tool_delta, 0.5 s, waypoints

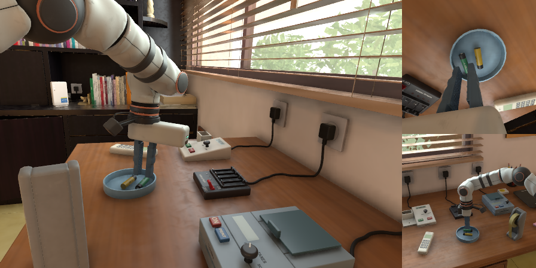R -131 239 531, -8 100 -5, -98 -7 21, 17. Camera 283, 1 27 96, 100 -4 0

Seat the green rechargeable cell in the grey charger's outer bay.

R498499523
